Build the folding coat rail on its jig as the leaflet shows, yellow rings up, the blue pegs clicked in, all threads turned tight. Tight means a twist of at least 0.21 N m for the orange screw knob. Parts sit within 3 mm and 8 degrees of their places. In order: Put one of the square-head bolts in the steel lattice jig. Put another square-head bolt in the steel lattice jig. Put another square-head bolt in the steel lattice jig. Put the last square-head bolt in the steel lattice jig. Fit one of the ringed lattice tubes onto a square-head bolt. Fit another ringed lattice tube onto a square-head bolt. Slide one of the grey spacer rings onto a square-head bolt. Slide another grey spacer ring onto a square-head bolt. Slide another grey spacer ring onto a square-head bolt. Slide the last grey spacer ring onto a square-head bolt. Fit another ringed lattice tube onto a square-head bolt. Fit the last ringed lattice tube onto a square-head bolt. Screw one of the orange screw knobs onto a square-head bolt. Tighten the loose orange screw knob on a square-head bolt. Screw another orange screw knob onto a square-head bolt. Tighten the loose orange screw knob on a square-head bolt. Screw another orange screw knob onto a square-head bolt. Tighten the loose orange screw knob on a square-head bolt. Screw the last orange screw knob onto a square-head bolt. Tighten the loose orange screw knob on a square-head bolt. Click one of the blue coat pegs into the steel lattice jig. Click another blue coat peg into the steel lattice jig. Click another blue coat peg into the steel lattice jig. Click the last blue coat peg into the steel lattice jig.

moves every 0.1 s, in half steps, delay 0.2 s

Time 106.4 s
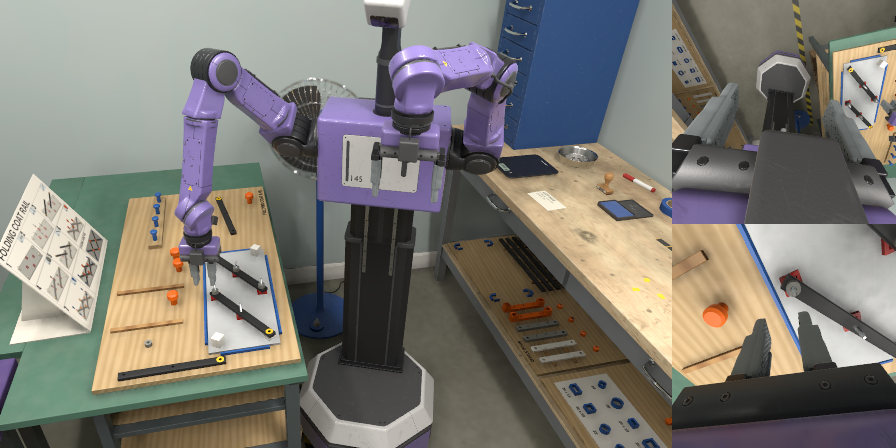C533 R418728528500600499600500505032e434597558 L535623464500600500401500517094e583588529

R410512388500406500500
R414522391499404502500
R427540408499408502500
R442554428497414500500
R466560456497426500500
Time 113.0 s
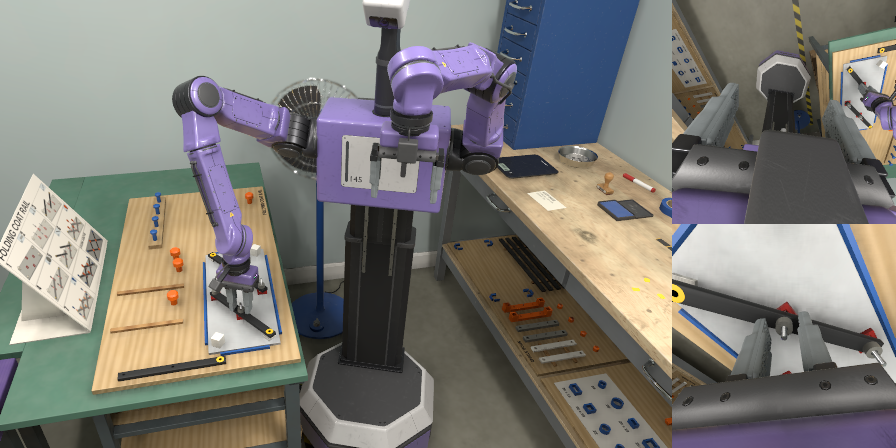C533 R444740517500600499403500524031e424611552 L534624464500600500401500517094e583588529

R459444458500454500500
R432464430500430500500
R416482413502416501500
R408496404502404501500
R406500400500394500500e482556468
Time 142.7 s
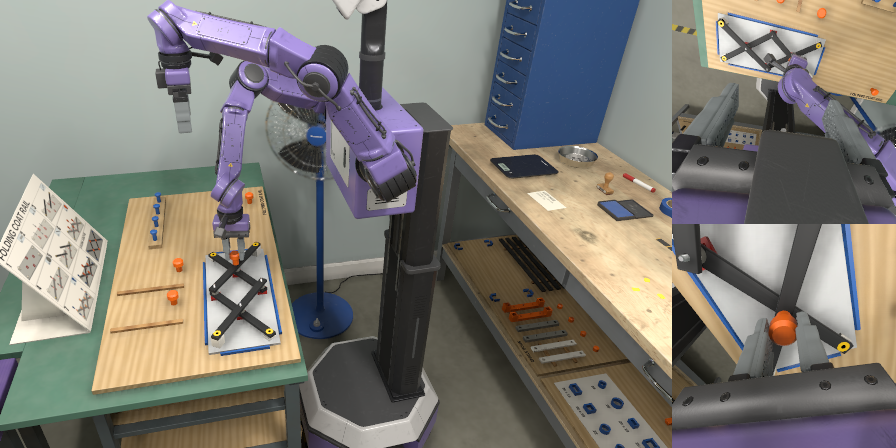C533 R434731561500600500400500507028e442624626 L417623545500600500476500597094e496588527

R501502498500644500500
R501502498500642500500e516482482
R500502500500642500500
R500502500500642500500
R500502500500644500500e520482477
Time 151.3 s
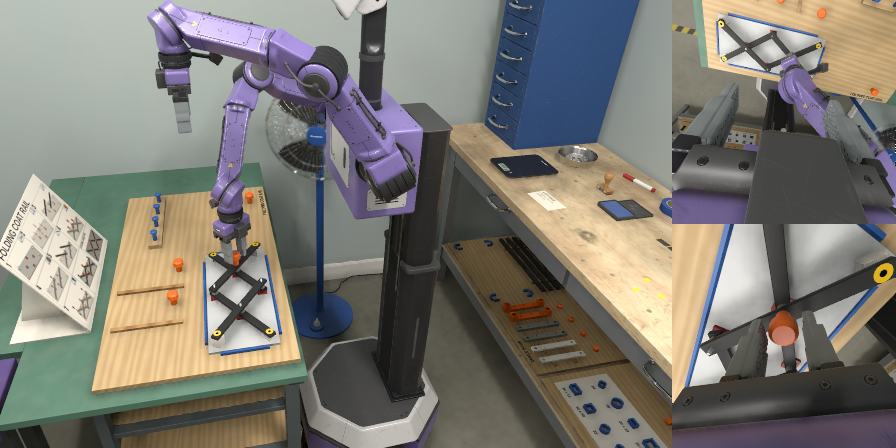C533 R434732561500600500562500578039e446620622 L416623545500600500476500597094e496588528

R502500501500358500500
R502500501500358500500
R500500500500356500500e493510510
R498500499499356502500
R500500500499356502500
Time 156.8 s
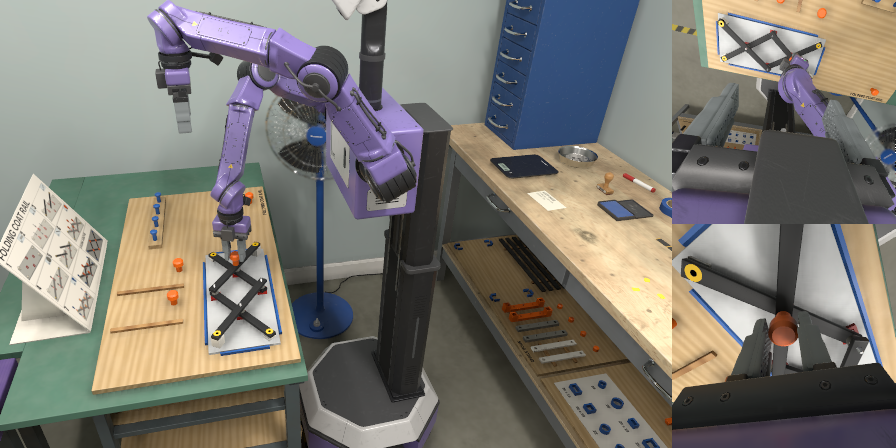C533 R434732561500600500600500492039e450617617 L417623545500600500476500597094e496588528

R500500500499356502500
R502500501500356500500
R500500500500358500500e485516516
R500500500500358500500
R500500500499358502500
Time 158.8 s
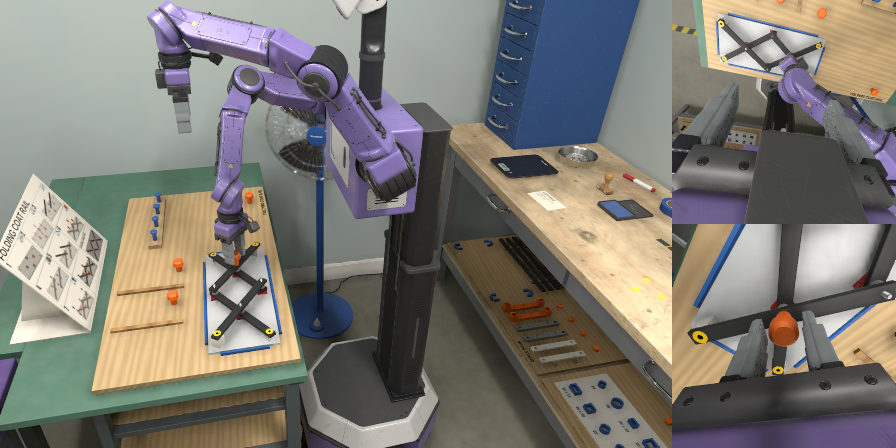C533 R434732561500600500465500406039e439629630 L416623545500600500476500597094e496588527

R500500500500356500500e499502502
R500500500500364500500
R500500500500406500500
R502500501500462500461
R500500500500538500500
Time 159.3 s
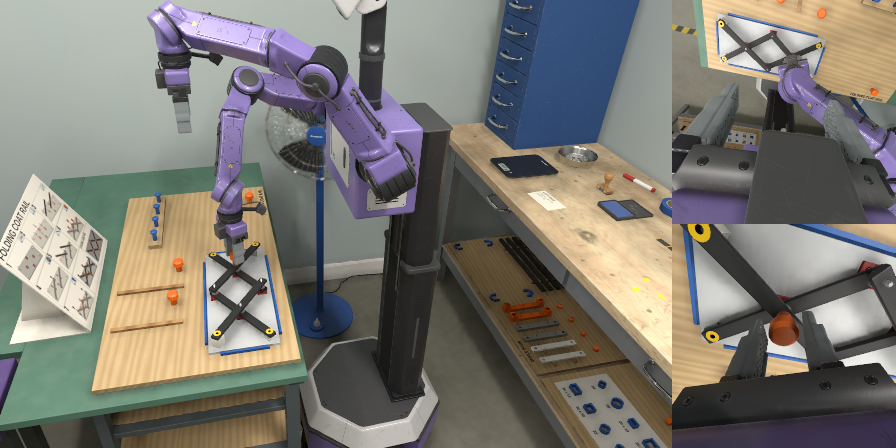C533 R434732561500600500568500427039e439630630 L416623545500600500476500597094e496588528

R500500500500596500500
R500500500500632500500e504494495
R500502500500642500500
R500502500500644500500
R500502500500642500500
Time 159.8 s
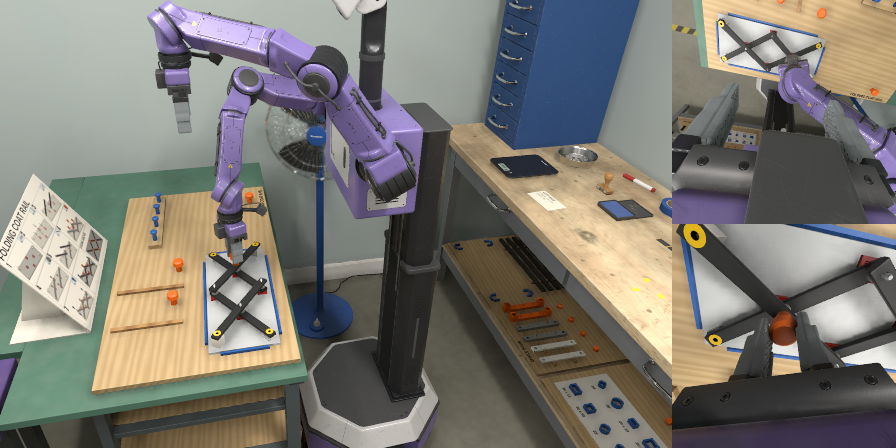C533 R434732561500600500555500417028e439630630 L416623545500600500476500597094e496588528

R500502500500642500500e505492491
R500502500500642500500
R500502500500644500500
R500502500500644500500
R500502500498644499500e505492494
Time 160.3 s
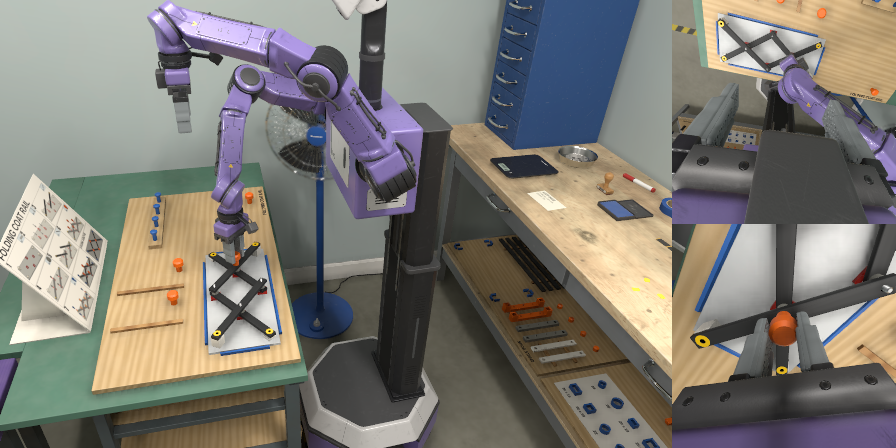C533 R434732561500600500441500420028e440628629 L416623545500600500476500597094e496588528

R500502500498642499500
R501502498500642500500
R501502498500642500500
R501502498500644500500e509488489
R500502500498644499500
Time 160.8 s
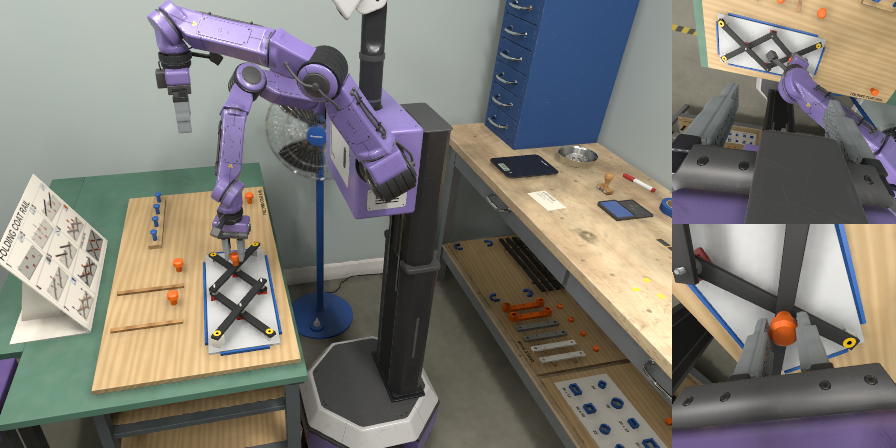C533 R434732561500600500402500518028e441626628 L416623545500600500476500597094e496588528

R501502498500644500500
R501502498500642500500e511488483
R501502498500642500500
R500502500498642499500
R500502500500644500500e512486484
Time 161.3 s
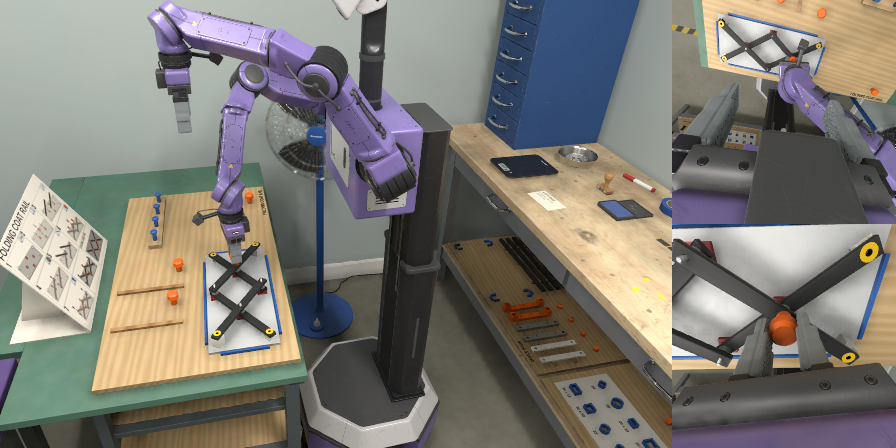C533 R434732561500600500463500593028e443624625 L416623545500600500476500597094e496588528

R500502500500644500500
R500502500500644500500
R500502500500644500500e520482477
R500502500500644500500
R500502500500634500500
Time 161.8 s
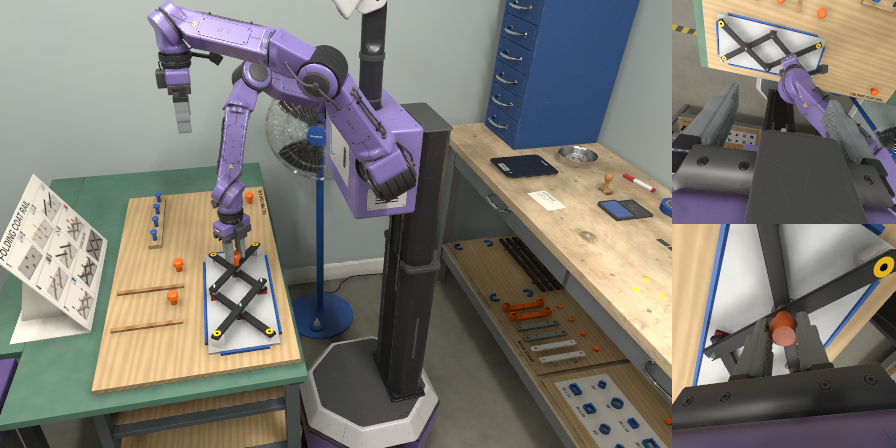C533 R434732561500600500575500567028e445620622 L417623545500600500476500597094e496588528

R500502500500594500500
hold
hold
hold
hold
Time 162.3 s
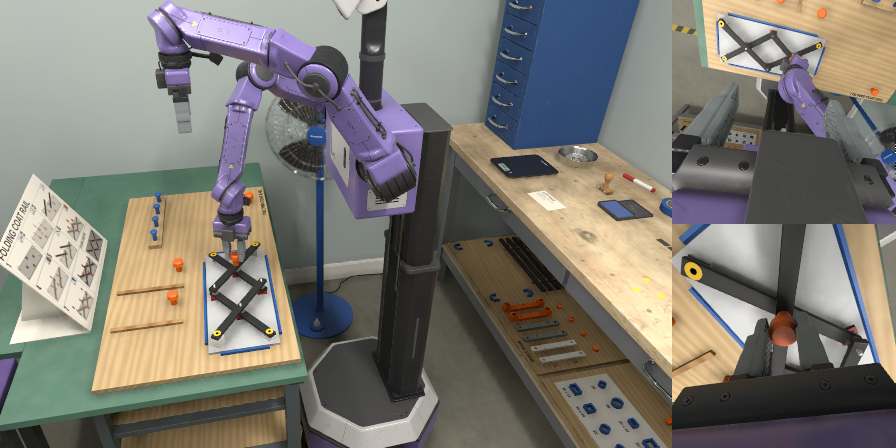C533 R434732561500600500599500487028e449617618 L417623545500600500476500597094e496588528

R500500500500450500511
R500500500500400500500e486512515
R500500500500364500500
R499500502500358500500
R500498500500358500500
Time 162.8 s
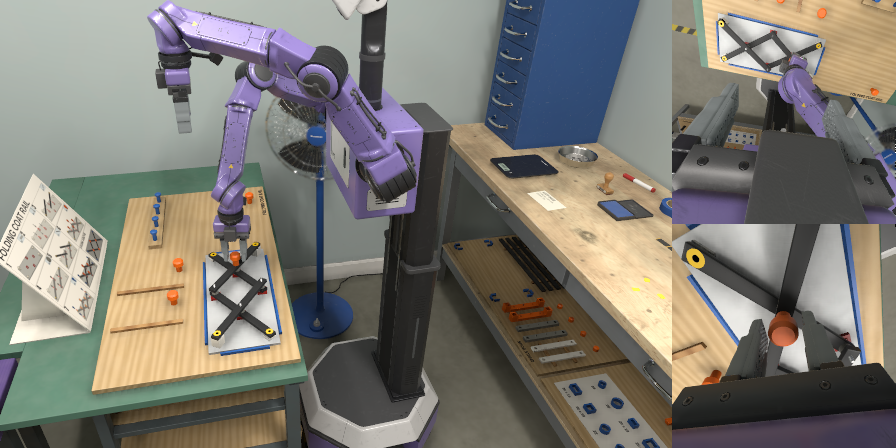C533 R434732561500600500599500512039e448618619 L417623545500600500476500597094e496588528

R500500500500356500500e485516516
R498500499499356502500
R500500500499356502500
R500500500499358502500
R500500500500358500500
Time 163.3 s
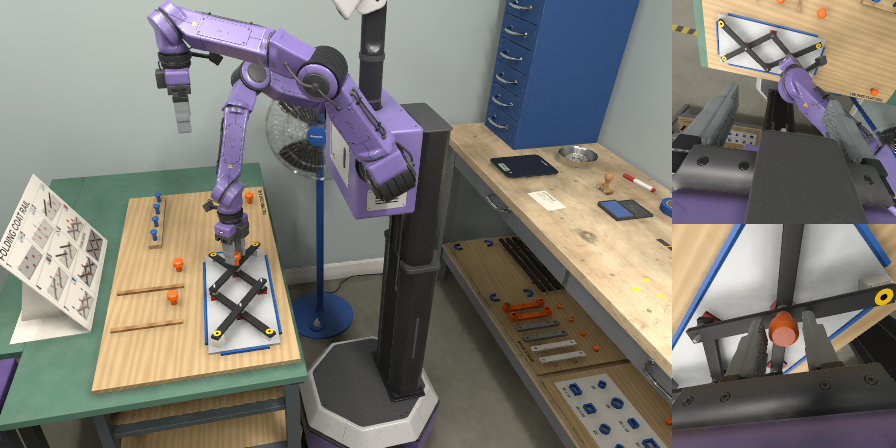C533 R434732561500600500533500595039e444622624 L416623545500600500476500597094e496588528

R500500500500358500500e493510510
R500500500500356500500
R500500500500356500500
R500500500500356500500
R500500500499358502500e495508506
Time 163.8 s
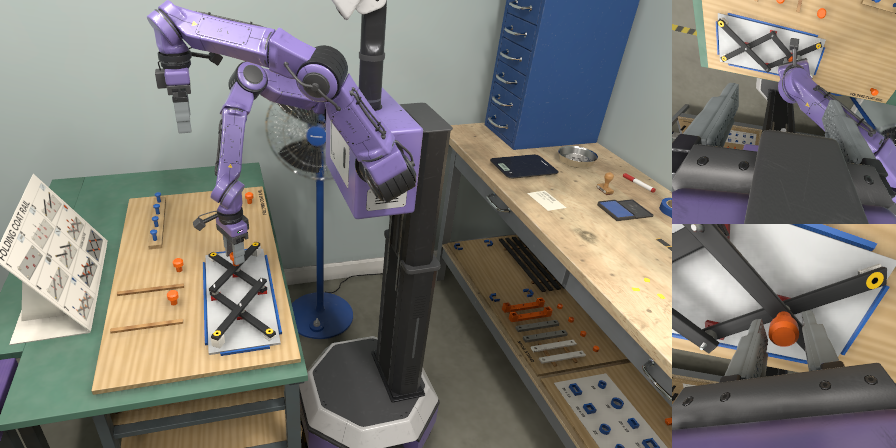C533 R434732561500600500430501571039e442625627 L416623545500600500476500597094e496588528

R502500501499358502500
R500500500499356502500
R500498500500356500500
R500500500500356500500e498504503
R500500500500358500500
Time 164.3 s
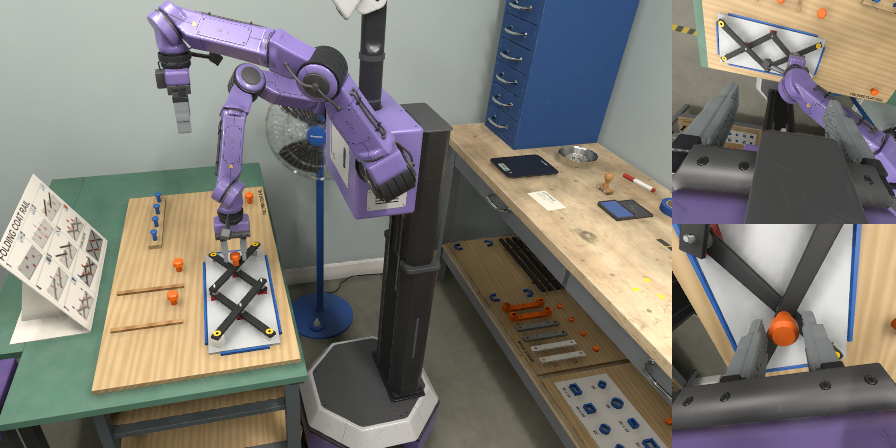C533 R434732561500600500405500468039e440627629 L416623545500600500476500597094e496588528

R500500500500358500500
R500500500500366500500
R500500500500406500500
R500500500500460500461
R501500498500536500500
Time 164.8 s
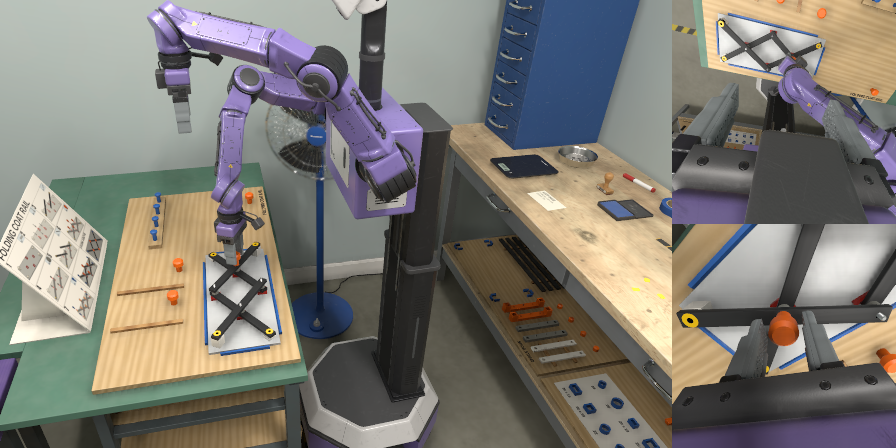C533 R434732561500600500486500401039e439629630 L416623545500600500476500597094e496588528

R500500500500594500500
R501502498500628500500e505492491
R500502500500638500500
R501502498500640500500
R500502500500640500500
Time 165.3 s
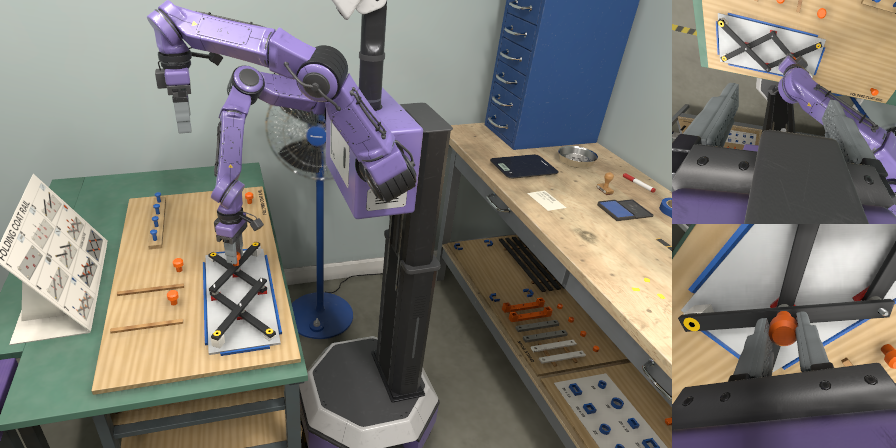C533 R434732561500600500471500404028e439629630 L416623545500600500476500597094e496588528

R500502500500640500500e505494494
R500502500498640499500
R500502500500640500500e507490490
R501502498500640500500
R501502498500640500500
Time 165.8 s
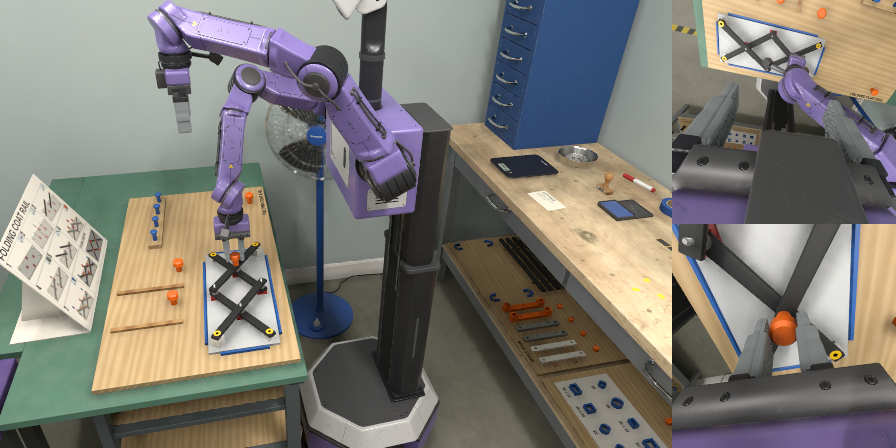C533 R434732561500600500400500492028e440627628 L417623545500600500476500597094e496588528

R500502500500640500500e507490488
R500504500498642499500
R500504500498642499500
R500504500498642499500e511486486
R500504500501636498500
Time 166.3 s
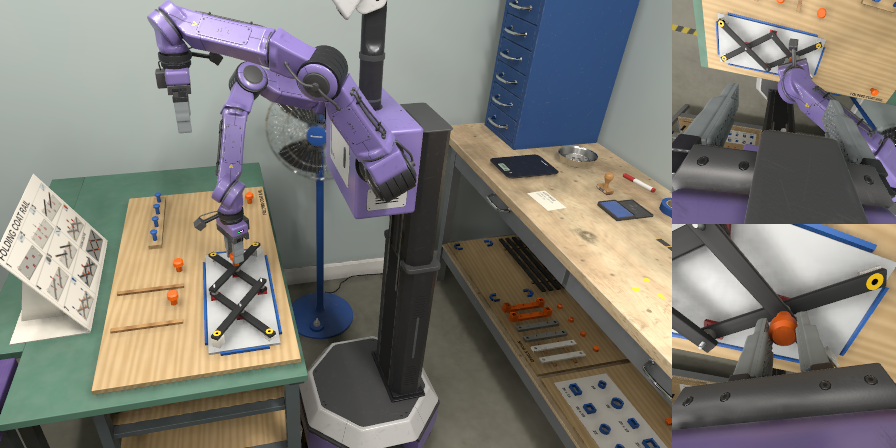C533 R434732561500600500446500584028e442625626 L416623545500600500476500597094e496588528

R500502500501596498500
hold
R500502500500516500500
hold
hold
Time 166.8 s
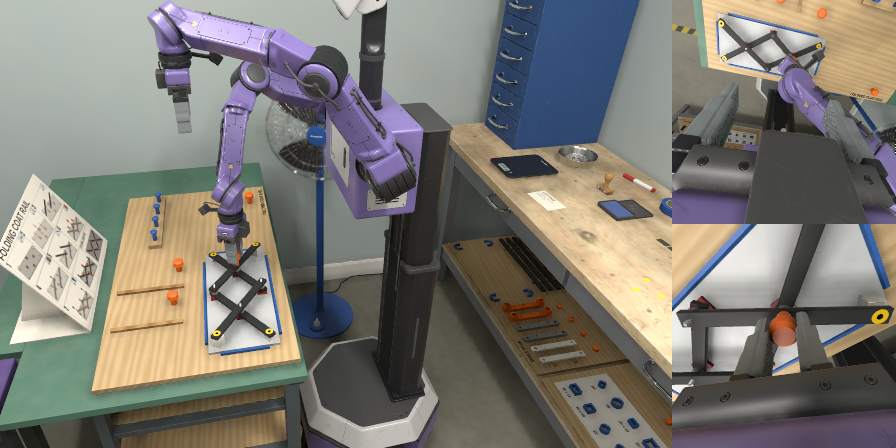C533 R434733561500600500524500597028e444623624 L417623545500600500476500597094e496588528

R500502500500504500516
hold
hold
hold
R500498500
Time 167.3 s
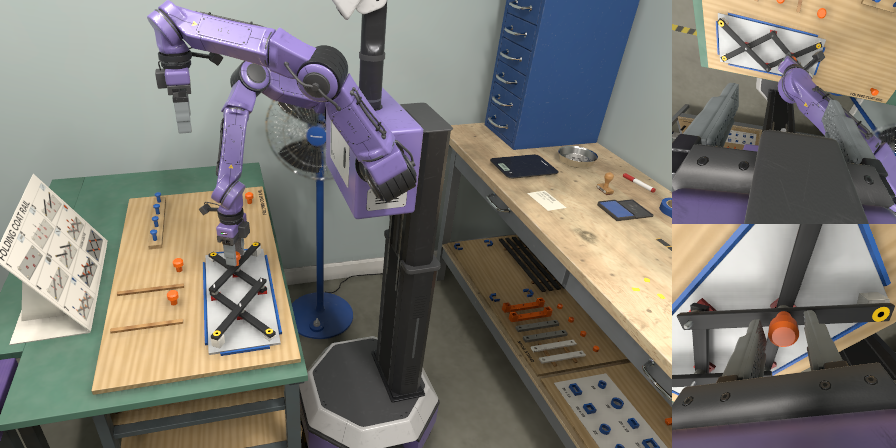C533 R434733561500600500527500596044e444623624 L416623545500600500476500597094e496588528

R500490500
R500480500
R500466500
R499456504500498500500
R501450526500482500500
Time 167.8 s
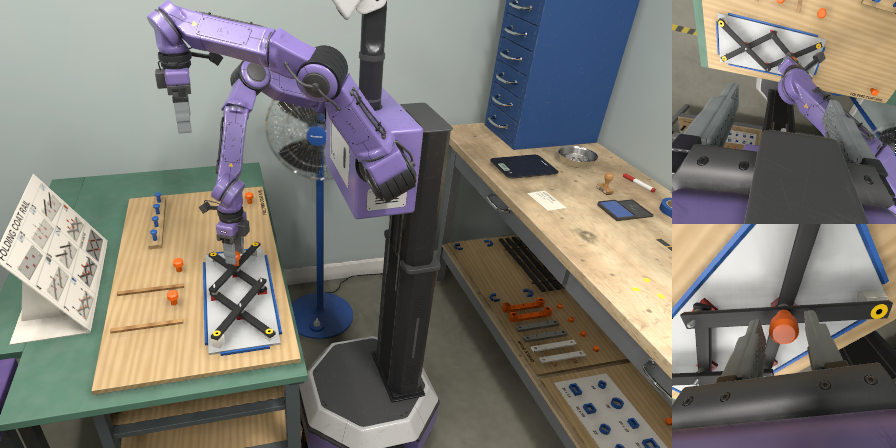C533 R434731561500600500528500596044e444622624 L416623545500600500476500597094e496588528

R499452554500466500500
R497464593500448500500
R495482625500438500500
R495496645501428498500e502470615
R494500649501420498500
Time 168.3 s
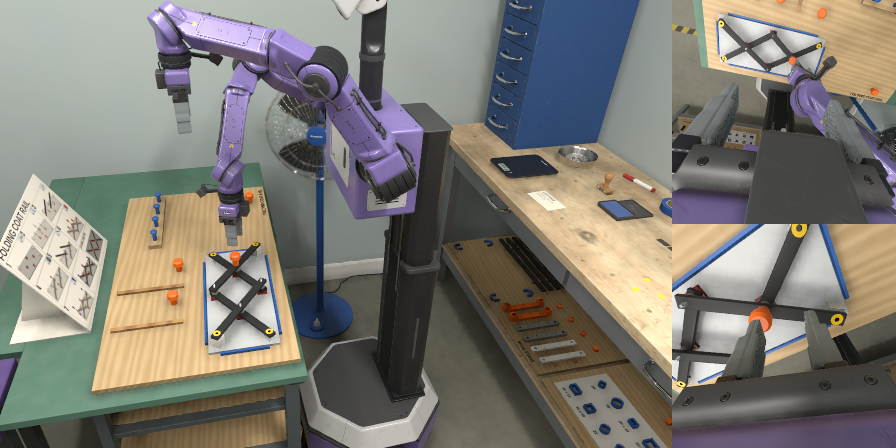C533 R433721572500600499506501600044e444614634 L417623545500600500476500597094e496588527

R495500648501414498500
R495502648502410501500
R495502648502406501500
R495502648502404501500e547492619
R494500649503402500500e558496615
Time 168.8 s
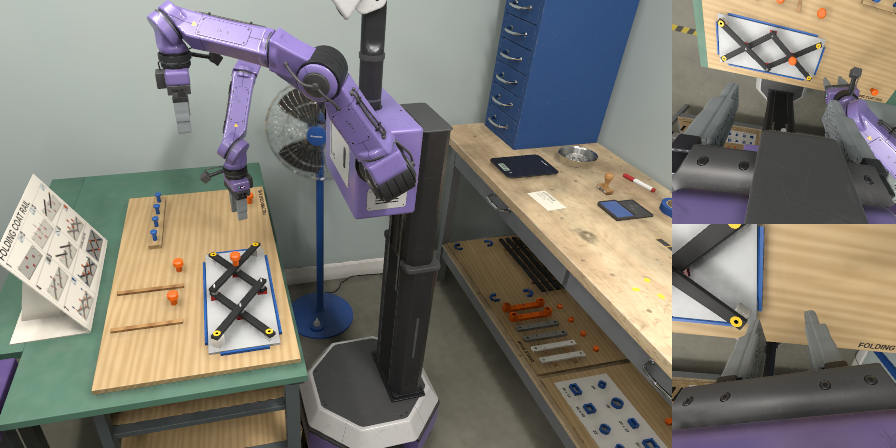C533 R431721605500600499445501583044e446609662 L416624545500600500476500597094e496588527

R494502649503402500500e567498610
R494504649503404500500e574504604
R495508648503406500500e575508593
R496520646503410500500e570508576
R496532640503414500500
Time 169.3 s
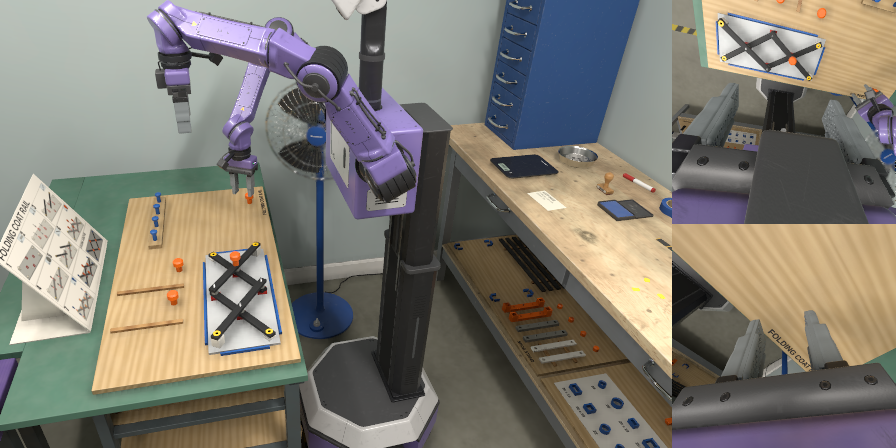C533 R430721638500600499403500523044e459609689 L416623545500600500476500597094e496588528

R496548620503422500500
R495558595503428500500
R497560560503436500500
R499552534502446501500
R500534513502466501500
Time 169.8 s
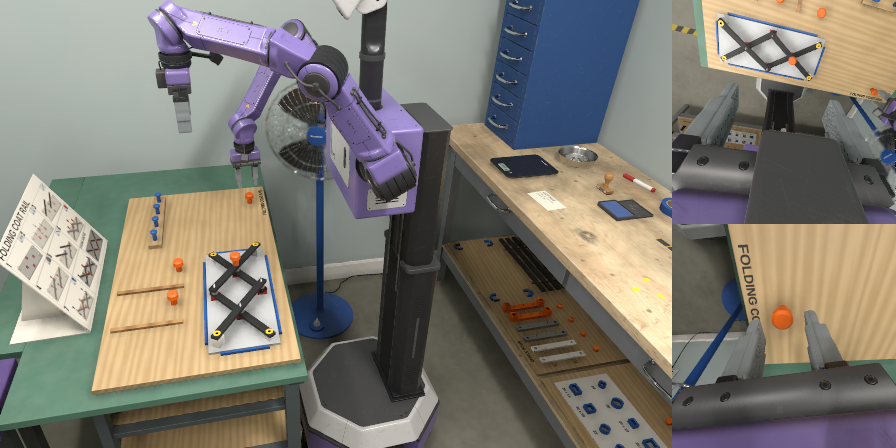C533 R429730664501600499408500461044e470613703 L417623545500600500476500597094e496588527

hold
hold
hold
hold
R500508500
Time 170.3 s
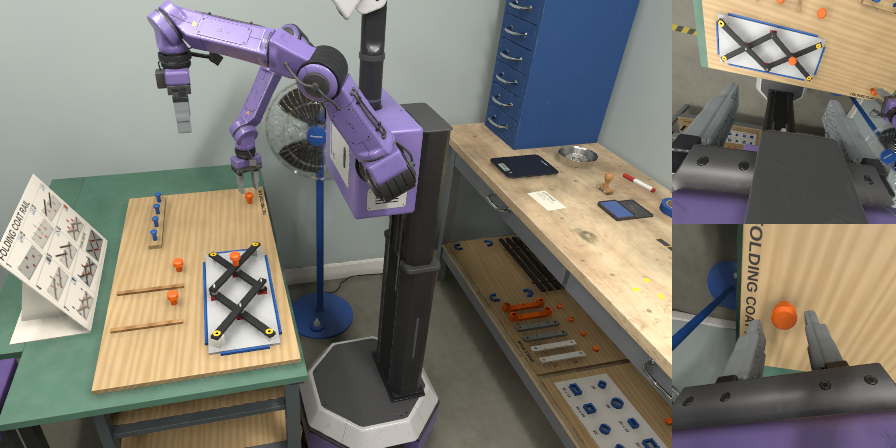C533 R429736667500600499418500443044e468617704 L416623545500600500476500597094e496588528

R500518500
R500532500
R501538498
R501534498
R500524497
hold
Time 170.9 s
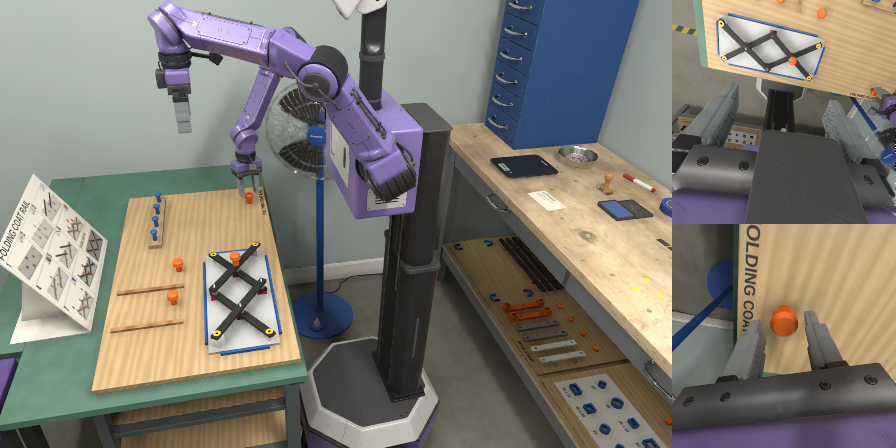C533 R429741667501600500417500444044e465620704 L416623545500600500476500597094e496588528

R500504500
hold
R502500501500500500460
R500500500500500500460
R500500500500500500471
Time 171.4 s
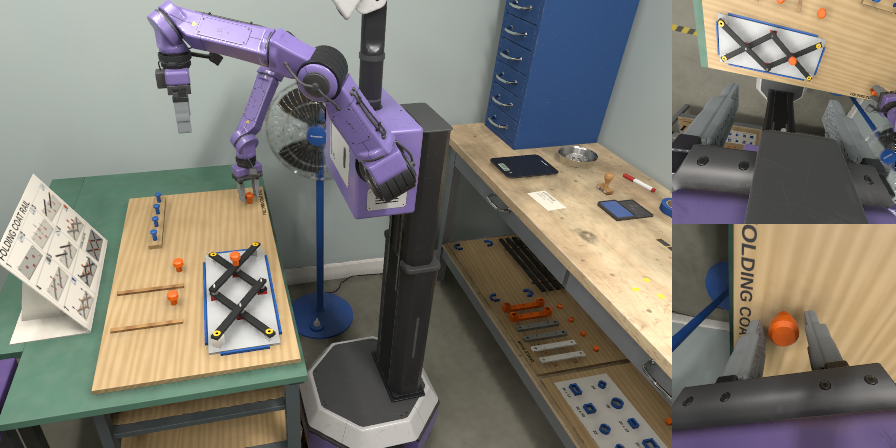C533 R429744667500600500417500444044e464622703 L416623545500600500476500597094e496588528

hold
R500498500
R500488500
R501474498
R501454498
R501436498
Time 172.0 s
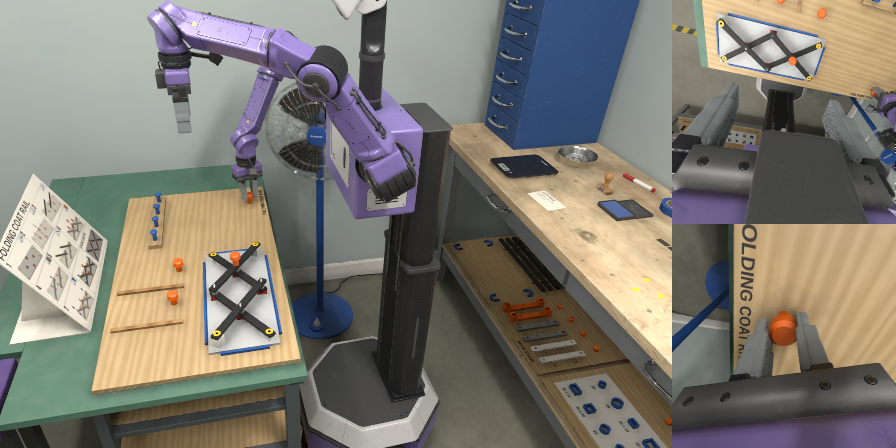C533 R429743667500600500417500444028e464622704 L416624545500600500476500597094e496588528

R500418500
R502408501
R502412501e547438485
R500428500e534442476
R501456498
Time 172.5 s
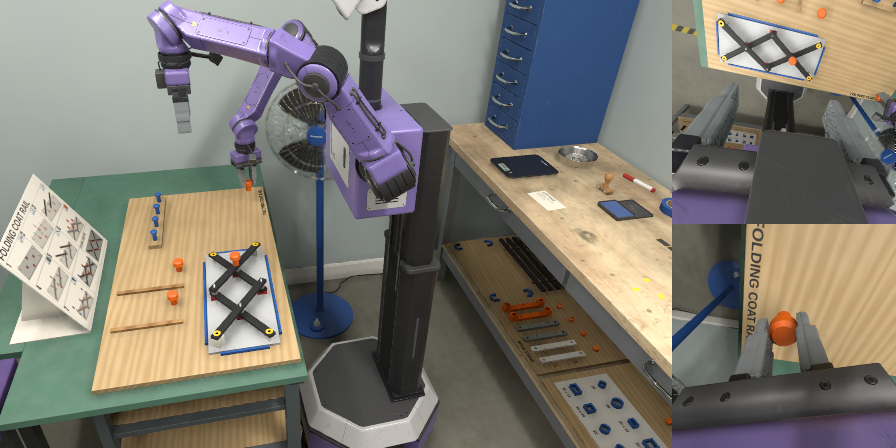C533 R429729667500600499417499444028e472612704 L416623545500600500476500597094e496588528

hold
hold
hold
hold
R500500500 B500500501
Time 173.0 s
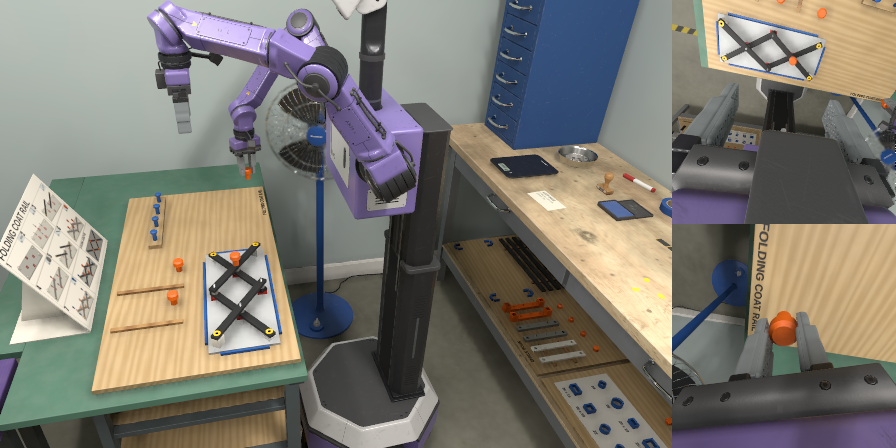C533 R429719666500600500417500444028e477604701 L416624545500600500476500597094e496588528

B500500508
B500500523
R498500499 L500500497 B500500541
L500500493 B500500556
R499498494 B500500566
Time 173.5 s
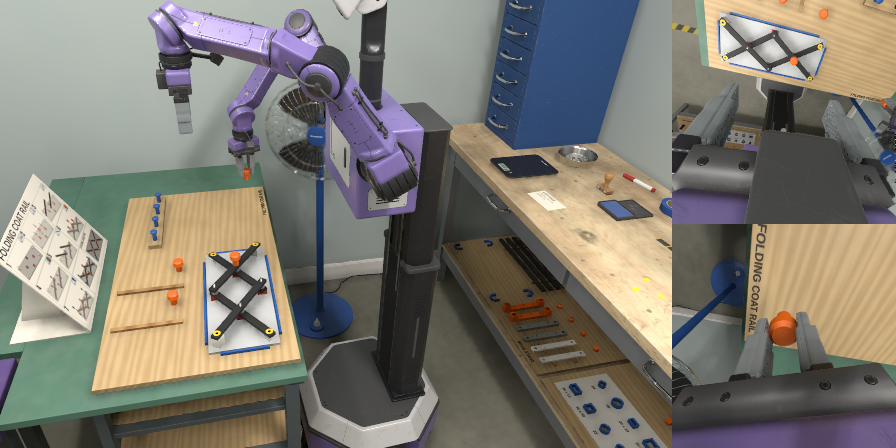C533 R427719664500600499419500442028e475605699 L418623543500600500473500596094e498588527

R499498494 B500500572
B500500573
B500500570
B500500561
B500500549
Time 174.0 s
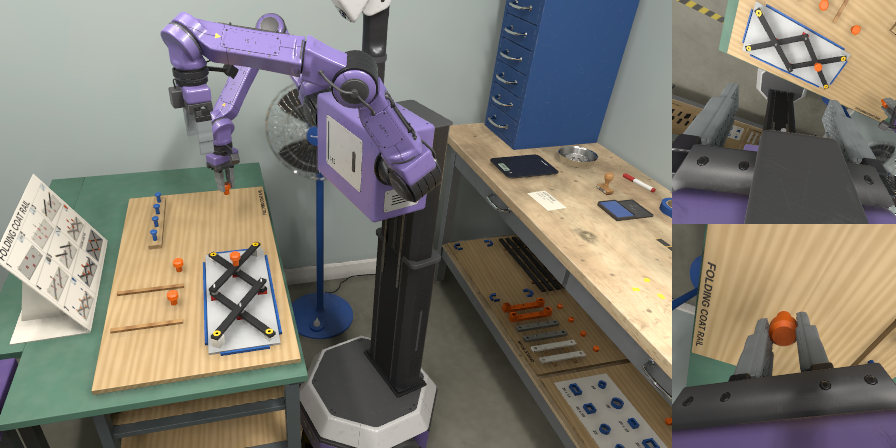C533 R414719636501600500434500425028e452605682 L433624515500600500452500588094e515588519

B500500533
R500500503 B500500516
R501500506 L498500506
hold
hold
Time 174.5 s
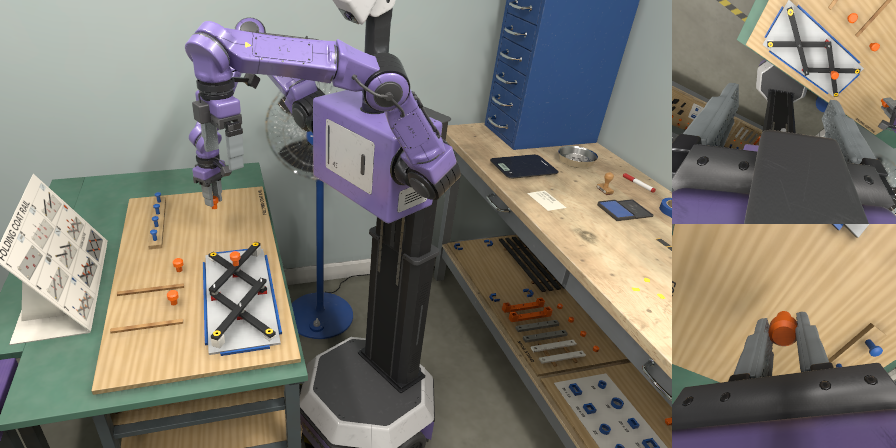C533 R409719616500600500447500415028e440605667 L447623500500600500439500579094e527588516

hold
hold
R505488491500484500500e505484484
R512478481500466500500e507476478
R526478457500448500500e501480473
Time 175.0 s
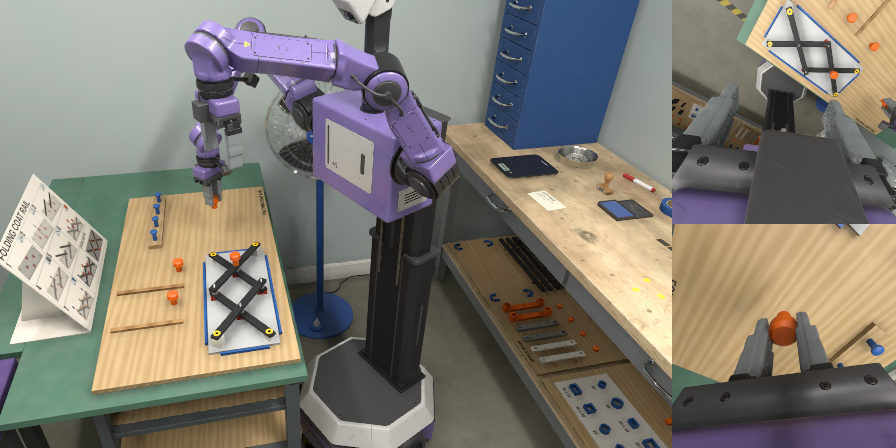C533 R409719617500600500447500415028e440605668 L446624501500600500439500579094e527588517

R541486430500438500500e486492469
R556494401500430500500e469502451
R566496382500424500500e458508437
R573498369498418499500e453510416
R575500363498414499500
